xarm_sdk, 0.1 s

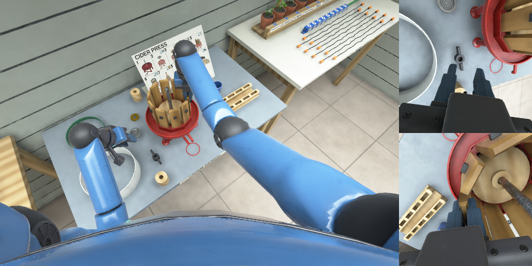R 636 28 254, 0 0 -100, 3 100 0, 11. L 442 262 228, 37 -22 -90, 28 -90 33, 30. Base. Camera 96 -2 909, 48 -2 -88, -3 -100 0
right.set_servo_cartesian([635.6, 28.4, 253.9, 180.0, 0.1, 178.4])
right.set_gripper_position(99)
left.set_servo_cartesian([442.5, 262.3, 228.0, 159.8, -16.0, 23.1])
left.set_gripper_position(267)
base.move(0.0, 0.0, 0.0)

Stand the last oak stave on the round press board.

right.set_servo_cartesian([635.0, 28.5, 253.9, 179.9, 0.0, 178.4])
right.set_gripper_position(271)
left.set_servo_cartesian([442.3, 262.2, 228.1, 159.8, -16.0, 23.1])
base.move(-0.1, 0.0, 0.0)
